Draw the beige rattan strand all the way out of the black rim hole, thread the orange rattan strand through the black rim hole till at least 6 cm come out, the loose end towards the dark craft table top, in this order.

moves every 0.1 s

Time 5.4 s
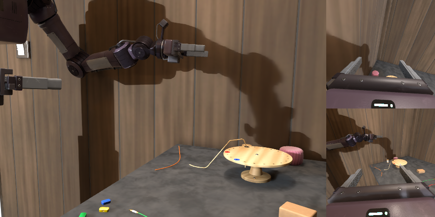C508 R444509402574508567568499426110e338445350 L540487491597507475476491403110e416497559

R499499501 L499499501500500500460
L501501498500499502460
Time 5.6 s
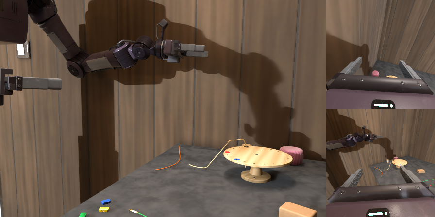C508 R444509402574508567568499426110e338445350 L540487491597508476476491403110e416497559

L504504492501498505460
L510509483503496510500
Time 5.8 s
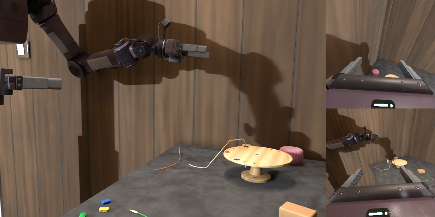C508 R444509402574508567568499426110e338445350 L542488489597513478479491403110e418497557

L516515473504493516500
L520519465505491521500
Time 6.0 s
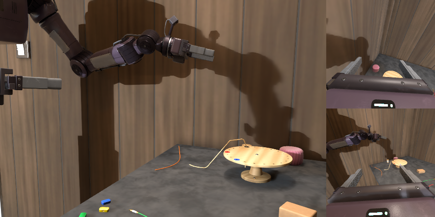C508 R444509402574508567567499426110e338445350 L546492482595526484486491401110e423496549

L520521460506491524500e540478443
L519519461505491524500e539469443
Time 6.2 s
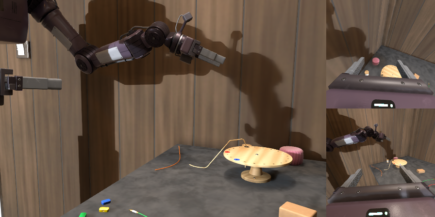C508 R444509401574508567567499426110e338445350 L551497472590544492494494400088e432492537

L517517465505491522460
L512514472504492518460
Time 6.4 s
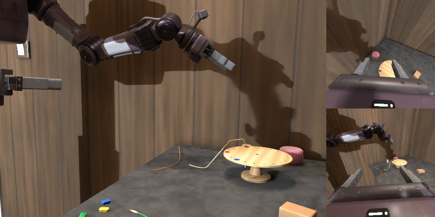C508 R444509401574508567567499426110e338445350 L555501465582557500502498400059e439484524

L507508482503495512470
L503504492501498507500
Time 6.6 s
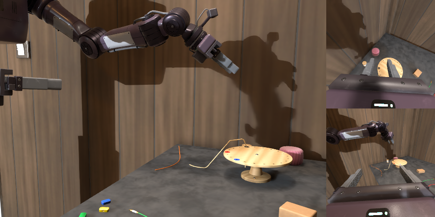C508 R444509401574508567567499426110e338445350 L557502461577563504505500400036e442478516

L500501499
hold
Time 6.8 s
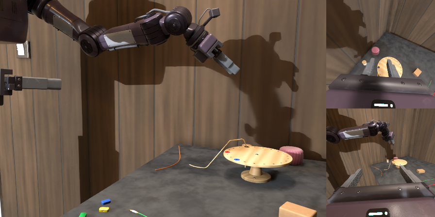C508 R444509402574508567567499426110e338445350 L557503461576565504505500400036e443476514

hold
hold
hold
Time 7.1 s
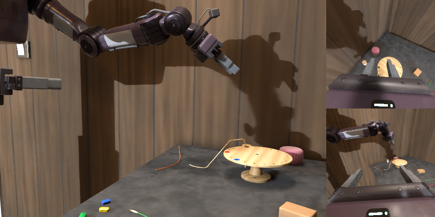C508 R444509402574508567568499426110e338445350 L557503461576564504505500400036e443476514

hold
L498498502
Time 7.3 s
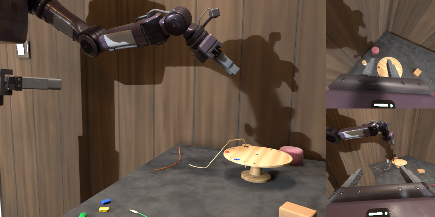C508 R444509402574508567568499426110e338445350 L557503461576564504505500400036e443476514

hold
hold
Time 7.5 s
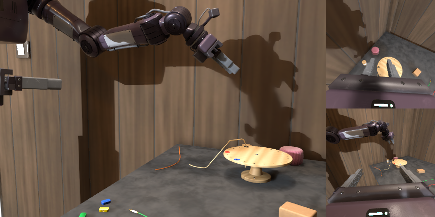C508 R444509402574508567567499426110e338445350 L556503461576564504505500400036e443476514

hold
hold
R499503501e500507500 L498502501e501501496
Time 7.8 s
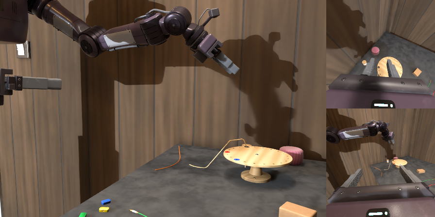C508 R444509402574508567568499426110e338445350 L556503461576564504505500400036e443476514

R499509501e500513500 L498508501e501507496
R499515501e500519500 L499515502e501513497
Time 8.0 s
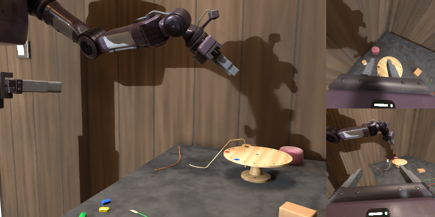C508 R444511402574508567568499426110e338447350 L556505461576564504505500400036e443478514

R499520501e500524501 L499520502e501516497
R499523502e499527501 L499523501e501517497
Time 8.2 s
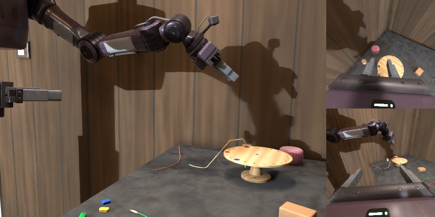C508 R444516402574508567568499426110e338452350 L556509461576564504505500400036e442483514

R499521502e499525501 L499522501e501517497
R499518501e500522500 L499518502e501517497
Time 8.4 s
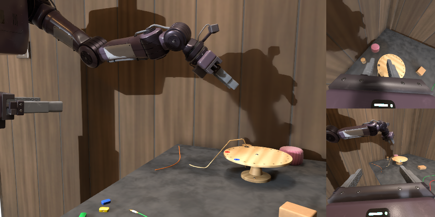C508 R444521402574508567567499426110e338457350 L556515461576564504505500400036e442487514

R499518501e500521500 L498517502e501517497
R499519502e500523501 L498519502e501517497
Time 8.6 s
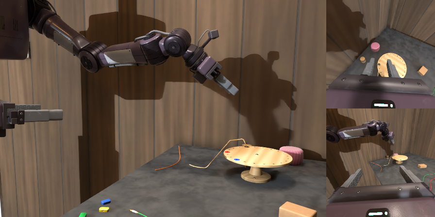C508 R444525402574508567568499426110e338461350 L556519461576564504505500400036e442491514

R499518502e500522500 L499518502e501516497
R499516501e500520500 L499517501e502515497
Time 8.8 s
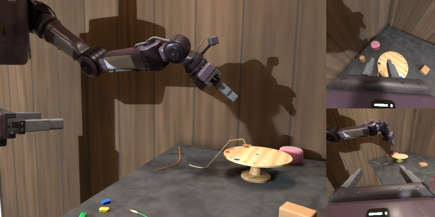C508 R444529402574508567568499426110e338466350 L556523461576564504505500400036e442496514

R499517501e500521500 L499517501e501516497
R499519501e500522500 L499518502e501517497
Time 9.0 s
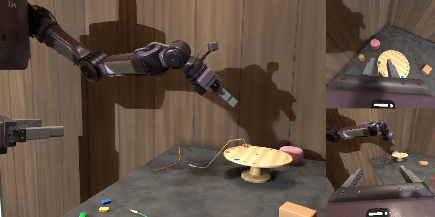C508 R444533402574508567568499426110e338470350 L556527461576564504505500400036e442500514

R499518501e500522500 L499519502e501517497
R499517501e500521500 L499518501e501517497
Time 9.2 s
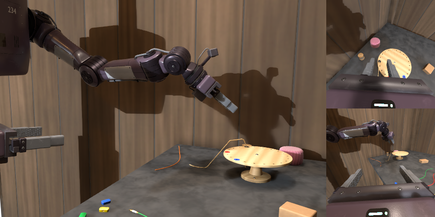C508 R444538402574508567567499426110e338474350 L556532461576564504505500400036e442504514

R499518501e500522500 L498518501e501517497
R499518501e500521500 L498517501e501516497
